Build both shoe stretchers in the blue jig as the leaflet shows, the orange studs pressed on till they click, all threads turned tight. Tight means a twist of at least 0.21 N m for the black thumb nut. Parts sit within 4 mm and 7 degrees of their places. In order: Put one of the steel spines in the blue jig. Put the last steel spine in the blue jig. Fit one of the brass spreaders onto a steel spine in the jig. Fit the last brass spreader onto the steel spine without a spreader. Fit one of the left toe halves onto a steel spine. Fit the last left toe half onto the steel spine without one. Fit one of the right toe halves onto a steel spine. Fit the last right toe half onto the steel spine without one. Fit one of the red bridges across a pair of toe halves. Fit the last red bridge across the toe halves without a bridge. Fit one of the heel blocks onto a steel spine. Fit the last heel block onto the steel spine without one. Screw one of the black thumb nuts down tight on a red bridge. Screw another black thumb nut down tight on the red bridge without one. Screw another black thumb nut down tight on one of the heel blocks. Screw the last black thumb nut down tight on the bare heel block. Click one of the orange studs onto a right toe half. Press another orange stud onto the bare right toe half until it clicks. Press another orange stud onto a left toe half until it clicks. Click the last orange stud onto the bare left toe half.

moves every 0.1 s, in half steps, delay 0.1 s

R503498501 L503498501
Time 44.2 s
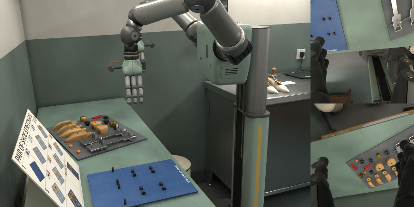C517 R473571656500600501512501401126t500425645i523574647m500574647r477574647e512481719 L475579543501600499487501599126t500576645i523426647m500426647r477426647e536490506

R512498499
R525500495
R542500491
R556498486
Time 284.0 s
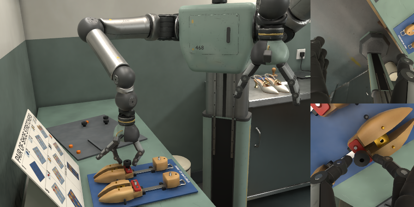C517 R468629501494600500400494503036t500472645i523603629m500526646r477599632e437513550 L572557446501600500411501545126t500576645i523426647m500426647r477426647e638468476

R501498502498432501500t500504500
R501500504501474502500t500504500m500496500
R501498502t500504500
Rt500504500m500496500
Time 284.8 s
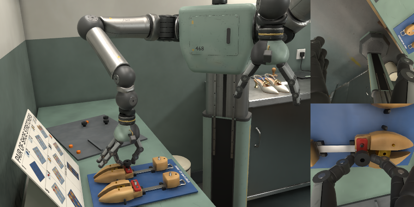C517 R468629501494600498407494464024t500478644i523600631m500520646r477599632e437512550 L572557446501600500411501545126t500576645i523426647m500426647r477426647e638468476

R500498500500594500500t500533482i500494505m500453469r500494505
R500498500500614500500t500534481i500494505m500453468r500493505
R500498500500616500500t500534481i500493505r500493505e501522494
R501498502500618500500m500453468
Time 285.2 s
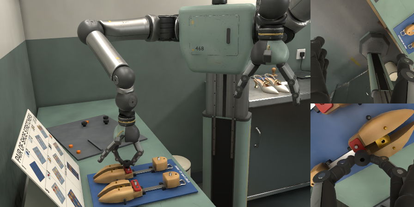C517 R469629501495600502408494540022t500480644i523593637m500519645r477592638e437517550 L572557446501600500411501545126t500576645i523426647m500426647r477426647e638468476

R501498502500618500500i500494504r500495503
R499498503500618500500i500493504r500496503
R498498504500618500500e495520511
R498496504500618500500r500497502
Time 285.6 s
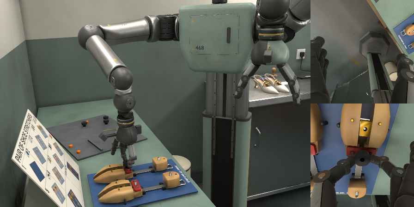C517 R469629501498600506472494596022t500480644i523585642m500519645r477587641e436522551 L572557446501600500411501545126t500576645i523426647m500426647r477426647e638467476

R499498503500618500500i500496502r500501499
R498498504500612500500
R499498506500604500500i500496502r500501499
R500498507500582500500r500498501e493508515
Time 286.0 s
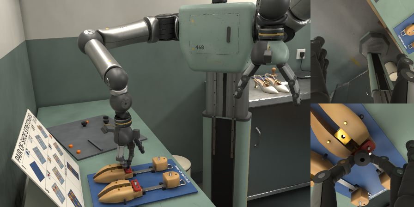C517 R469629500503600505553494584021t500480644i523582644m500519645r477587641e434527555 L572557446501600500411501545126t500576645i523426647m500426647r477426647e638467476

R500498507500562500500
R502498506500554500500i500498501r500496502
R502498506500550500500
R502498506500550500500
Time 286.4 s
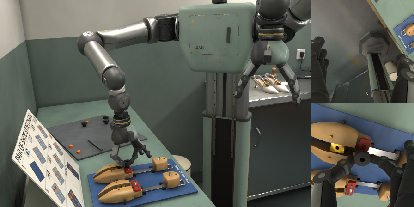C517 R468629500505600503584494554021t500480644i523579645m500519645r477583643e433528558 L572557446501600500411501545126t500576645i523426647m500426647r477426647e639467476

R503498508502550499500i500499500r500497501
R503498508499550498500
R505498507500550500500i500499500r500497501
R505498507500550500500r500497501
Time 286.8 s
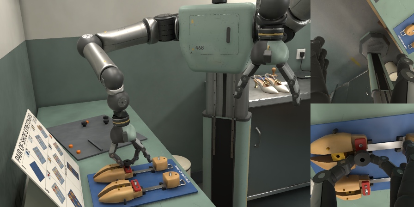C517 R468629500506600501598494519021t500480644i523578645m500519645r477580644e432530560 L572557446501600500411501545126t500576645i523426647m500426647r477426647e638467476

R505498507500550500500
R503498505500550500500
R505498507502548499500e499502503
R505498507502538499500
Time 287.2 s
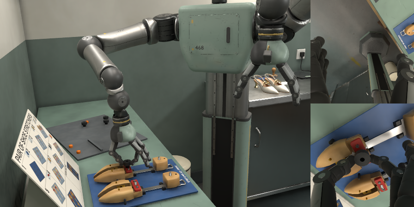C517 R468629500506600499598494482021t500480644i523578645m500519645r477578645e432532562 L572557446501600500411501545126t500576645i523426647m500426647r477426647e638467476

R505498507500524500500
R505498507500518500500
R506498508500516500500
R502498503500500500500
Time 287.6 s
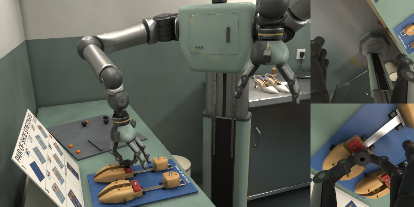C517 R468629500505600498594494467021t500480644i523578645m500519645r477578645e431532563 L572557446501600500411501545126t500576645i523426647m500426647r477426647e639467476

hold
hold
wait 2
Rt500532483m500455470
R502498503t500516494m500475490
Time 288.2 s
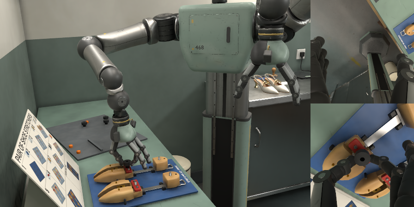C517 R468629500506600498595494469021t500480643i523578645m500519645r477578645e432532562 L572557446501600500411501545126t500576645i523426647m500426647r477426647e638467476

Rt500499500m500499500
Rm500500501
Rm500500499
R502496503t500500499m500500499
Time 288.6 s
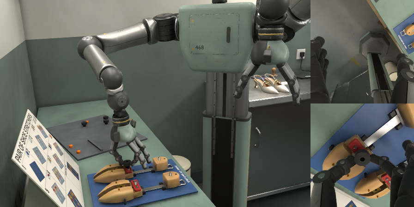C517 R468629500506600498595494469026t500477644i523578645m500521647r477578645e432532562 L572557446501600500411501545126t500576645i523426647m500426647r477426647e638467476

R502494503t500499500m500500499
R501482502t500497499m500502499
R501468502e498476494
R500462507t500498500m500502500e494462499
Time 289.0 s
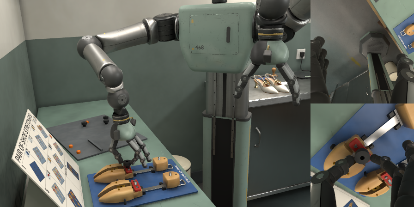C517 R468626500505600498595494470030t500475643i523578645m500523645r477578645e431530562 L572557446501600500411501545126t500576645i523426647m500426647r477426647e638467476

R497462514i500511494m500503501r500511494e491464508
R491468533500498500500t500498501i500514492r500517491e487466521
R483476553t500498501i500514492m500502501r500515491e481466542
R475484577500498500500i500513492r500513491
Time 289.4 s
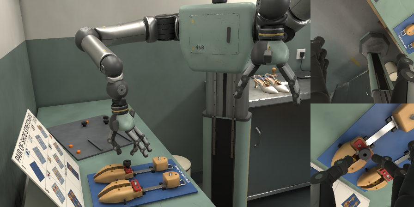C517 R466619507505600498595495470034t500473644i523589639m500525646r477592637e428522568 L572557446501600500411501545126t500576645i523426647m500426647r477426647e638467476

R471492592500496500500i500510493r500509493
R468498602i500509493m500501500r500508494
R466504603502496499500i500506495r500505496
R468506602502496499500
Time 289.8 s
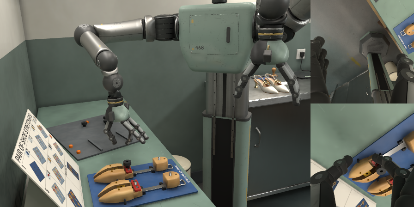C517 R459619528506600498596494473036t500473644i523600631m500526647r477602630e423521590 L572557446501600500411501545126t500576645i523426647m500426647r477426647e638467476

R470506601500496500500
R471504602500496500500i500501499
R469504604
R468506602500496500500
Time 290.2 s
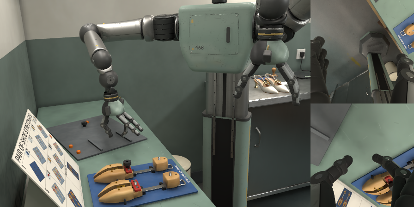C517 R452620550506600498597494475036t500473644i523602629m500526647r477602630e425521615 L572557446501600500411501545126t500576645i523426647m500426647r477426647e638467476

R470506601
R471504602503496501500
R471504602
R472504601500496500500
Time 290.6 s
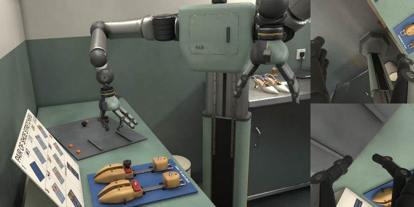C517 R445621572506600499597494478036t500473644i523602629m500526647r477602630e434518639 L572557446501600500411501545126t500576645i523426647m500426647r477426647e638467476

R472504601500496500500
R472504604501496502500e560488585
R471504602
R472506601500496500500
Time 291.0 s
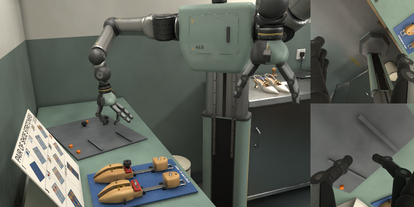C517 R438622595506600499598494481036t500473644i523602629m500527647r477602630e448515658 L572557446501600500411501545126t500576645i523426647m500426647r477426647e638467475

R475506602
R474504600500496500500
R474504603501496502500e553482539
R474506603501496502500e550488534
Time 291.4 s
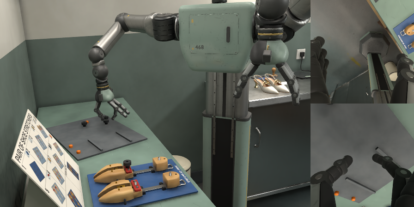C517 R433624617507600500598493484036t500473644i523602629m500527646r477602630e460510669 L572557446501600500411501545126t500576645i523426647m500426647r477426647e638467475

R474508600e542488527
R478512592500496500500e527490515
R482518576e516498509
R486522551
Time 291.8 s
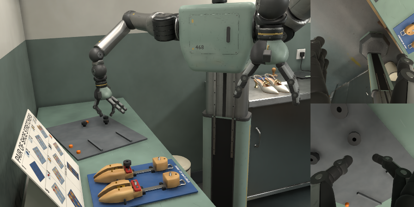C517 R427627636507600499599493486036t500473644i523602629m500527647r477602630e467508673 L572557446501600500411501545126t500576645i523426647m500426647r477426647e638467475

R495522528
R501512512
R502502503501500502500
hold
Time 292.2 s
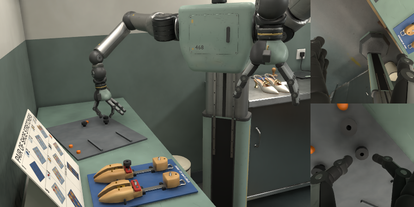C517 R426630640507600500599493486036t500473644i523602629m500527647r477602630e467509673 L572557446501600500411501545126t500576645i523426647m500426647r477426647e638467475

hold
hold
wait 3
R504498499
hold
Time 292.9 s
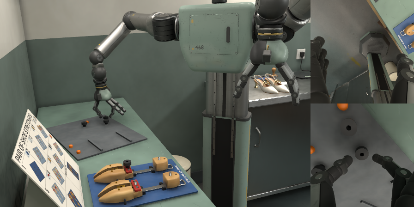C517 R426630640506600500599494486036t500473644i523602629m500527646r477602630e467509673 L572557446501600500411501545126t500576645i523426647m500426647r477426647e638467475

R503498501
hold
R501502502
R502510499
R502516499
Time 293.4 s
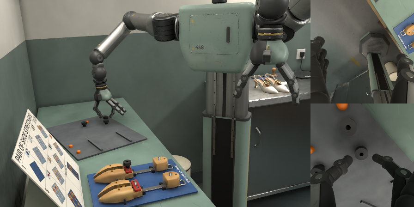C517 R426631640506600500599494486036t500473644i523602629m500527647r477602630e467510672 L572557446501600500411501545126t500576645i523426647m500426647r477426647e638467475

R502520499
R503520501
R503516501
R503510501
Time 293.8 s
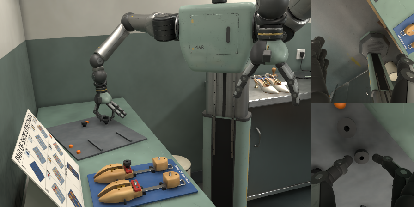C517 R426636640506600500599494486036t500473644i523602629m500527646r477602630e464511671 L572557446501600500411501545126t500576645i523426647m500426647r477426647e638467475

hold
hold
Rt500501500m500498500
Rt500504500m500495500
hold
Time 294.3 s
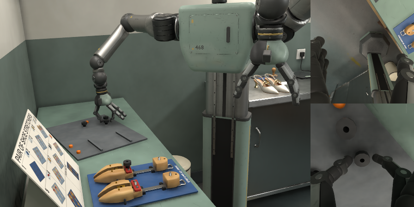C517 R426637640506600500599494486034t500473644i523602629m500525646r477602630e464512671 L572557446501600500411501545126t500576645i523426647m500426647r477426647e638467475

Rm500495500
Rt500504500m500495500
Rm500495500
Rt500499501m500499500
Rt500503499i500498501m500493498r500499500
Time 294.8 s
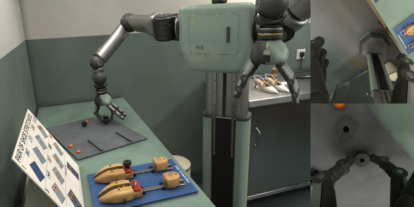C517 R426637640506600500599494486026t500477645i523602629m500521647r477602630e464512671 L572557446501600500411501545126t500576645i523426647m500426647r477426647e638467475

Rt500507497i500494505m500487495r500496503
Rt500511496i500494505m500484494r500493506
Ri500494505r500493506
Rt500511497i500494505m500485495r500495504
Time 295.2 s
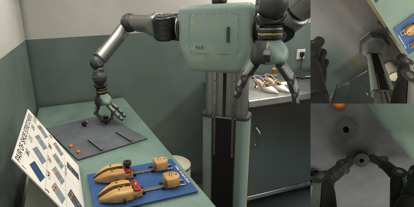C517 R426637640506600500599494486024t500477644i523597634m500519646r477595636e464512671 L572557446501600500411501545126t500576645i523426647m500426647r477426647e638467475

Ri500493505r500495503
Ri500493504
Ri500493504r500497502
R503496501t500510497i500493504m500484494r500495503
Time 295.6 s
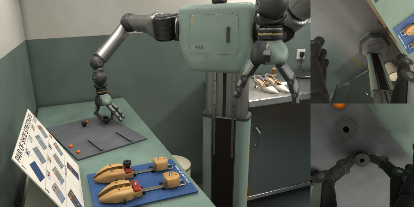C517 R426637640506600500599494486024t500478644i523588639m500519646r477589639e464512671 L572557446501600500411501545126t500576645i523426647m500426647r477426647e638467475

R503482501i500493504r500494504
R503468498500498500500i500493504r500496502
R507460485500490500500i500493503r500498501e512486507
R511458470500482500500
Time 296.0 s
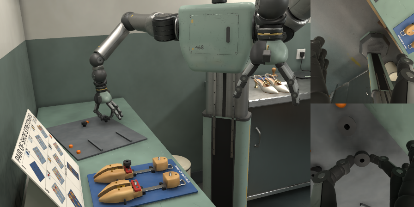C517 R427631638506600500599494490023t500478644i523581643m500519646r477584643e466509672 L572557446501600500411501545126t500576645i523426647m500426647r477426647e638467475

R518464444500468500500i500497502r500498501
R525470420500454500500
R529480405500446500500e455500470
R531486396500442500500e445510462
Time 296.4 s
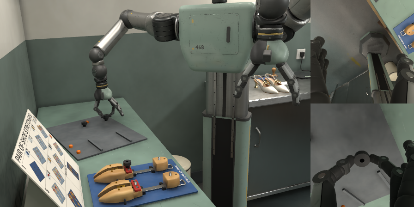C517 R431625622506600502598494521023t500478644i523579645m500519646r477583643e461507668 L572557446501600500411501545126t500576645i523426647m500426647r477426647e638467475

R531490396500440500500i500499500r500498501e440518454
R534492397499440498500e434524443
R534490397499438498500
R534490394500438500500
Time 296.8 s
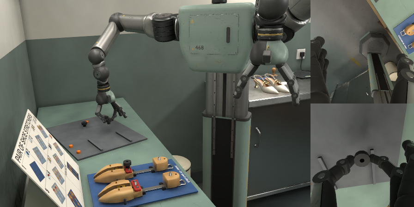C517 R438623599505600504578493563023t500478644i523577645m500519646r477581644e447512657 L572557446501600500411501545126t500576645i523426647m500426647r477426647e638468476

R534492397500440500500
R534492394498440501500
R534492397498440501500
R535492399500440500500
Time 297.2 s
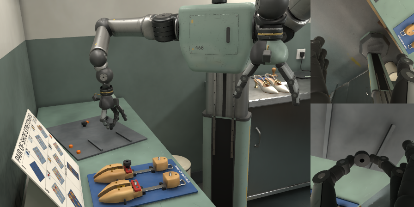C517 R444622576502600506542494591023t500478644i523577645m500519646r477581644e432518637 L572557446501600500411501545126t500576645i523426647m500426647r477426647e638467476

R535490396500440500500
R535490396500440500500e462522373
R535492396500440500500
R534492397498440501500
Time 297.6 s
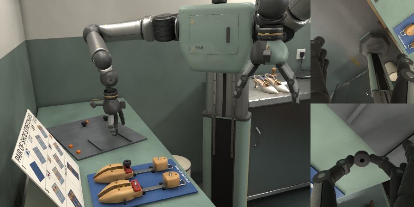C517 R451620553500600507497493600023t500478644i523577645m500519646r477581644e424523610 L572557446501600500411501545126t500576645i523426647m500426647r477426647e638467476

R538492399500438500500e491492370
R536490397500438500500e501470364
R534490397498440501500e512458366
R536492397497440499500e521460374
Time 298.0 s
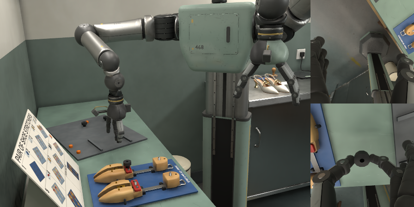C517 R459619530497600506452493587023t500478644i523577645m500519646r477581644e424518582 L572557446501600500411501545126t500576645i523426647m500426647r477426647e638467476

R533490400500440500500e530474388
R535490399500440500500e534488397
R536492400500440500500e540490402
R536490397497440499500
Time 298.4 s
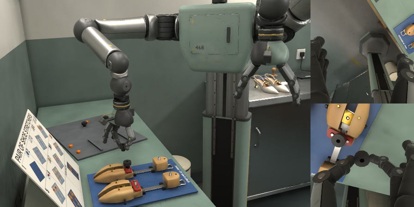C517 R466617508495600504418493557023t500478644i523577645m500519646r477581644e432514559 L572557446501600500411501545126t500576645i523426647m500426647r477426647e638467476

R534492401497440499500
R536494400500440500500
R534498401498440501500
R532504405498442501500
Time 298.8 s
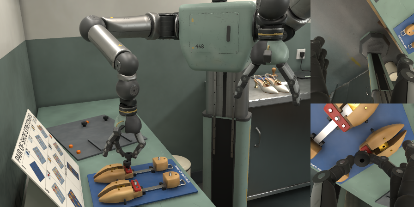C517 R473617485494600502401494515023t500478644i523577645m500519646r477581644e444512540 L572557446501600500411501545126t500576645i523426647m500426647r477426647e638467475

R526516424498452501500
R521526442497464499500
R512532468497478499500
R504530488498490501500
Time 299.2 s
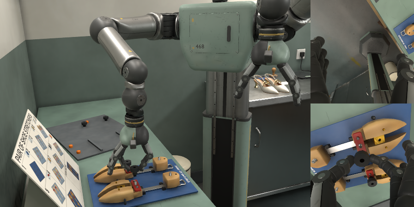C517 R478622471494600500401494487023t500478644i523577645m500519646r477581644e454515531 L572557446501600500411501545126t500576645i523426647m500426647r477426647e638467475

R501518497
hold
R498498504500500500500
hold
hold
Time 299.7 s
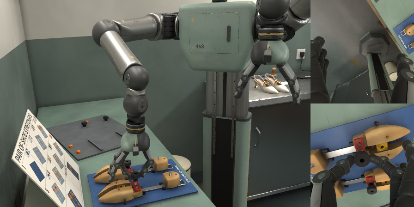C517 R478624471494600500401494485023t500478644i523577645m500519646r477581644e455516530 L572557446501600500411501545126t500576645i523426647m500426647r477426647e638467475

hold
hold
R498498504
hold
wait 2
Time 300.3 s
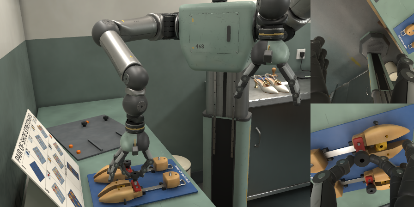C517 R478624471494600499401494485023t500478644i523577645m500519646r477581644e454516530 L572557446501600500411501545126t500576645i523426647m500426647r477426647e638467475

R501500504
R499506506
R499508506
hold
R499502503
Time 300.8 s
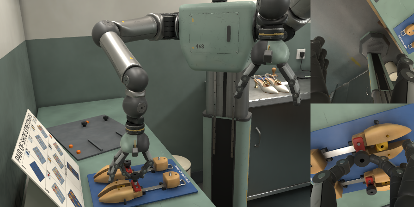C517 R478626471494600500401494485023t500478644i523577645m500519646r477581644e454517530 L572557446501600500411501545126t500576645i523426647m500426647r477426647e638467475

hold
R499502503
hold
R502504503
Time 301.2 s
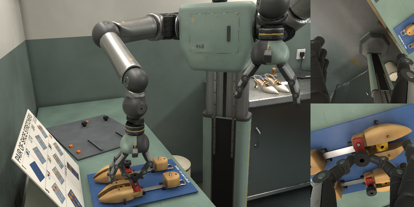C517 R478626471494600500401494485023t500478644i523577645m500519646r477581644e454517530 L572557446501600500411501545126t500576645i523426647m500426647r477426647e638467475

R502508503
R499508503
R499504503
R499502503
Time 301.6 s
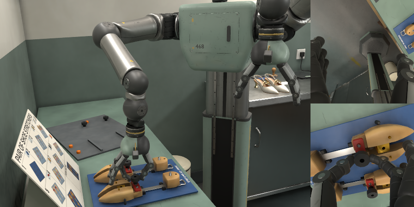C517 R478628471494600499401494485023t500478644i523577645m500519646r477581644e455518530 L572557446501600500411501545126t500576645i523426647m500426647r477426647e638467475

hold
R499502503
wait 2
R498504504500546500500t500516494i500502499m500477490
R499504506499594498500t500520492i500501499m500471486
R499502506499614498500i500501500m500470486r500499500
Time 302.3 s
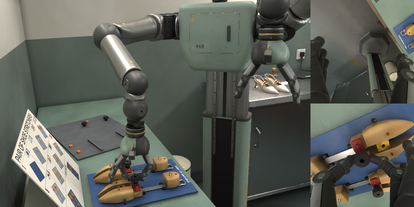C517 R478628471494600501402494519023t500478644i523578645m500519646r477581644e455521530 L572557446501600500411501545126t500576645i523426647m500426647r477426647e638467475

R499502506500616500500t500520492e508522497
R499502506502614499500i500499501r500499500e510516493
R499502503502614499500r500498501e512506492
R499502506500614500500e505506497
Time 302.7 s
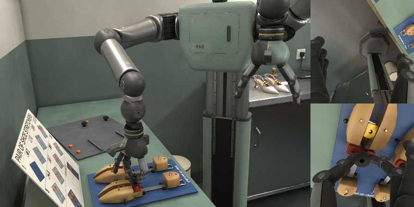C517 R478628471498600506458494591022t500479644i523578645m500519646r477579645e455524529 L572557446501600500411501545126t500576645i523426647m500426647r477426647e638467475

R499502506500614500500e502504499
R499502506502616499500
R499502506502614499500e496512505
R499502506500614500500
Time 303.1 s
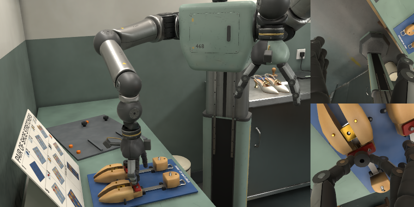C517 R478628471502600506532494595022t500478644i523578645m500519646r477578645e454525531 L572557446501600500411501545126t500576645i523426647m500426647r477426647e638467475

R499502506500614500500e491510508
R499502506502616499500e491508511
R499502506502614499500
R499502506500614500500
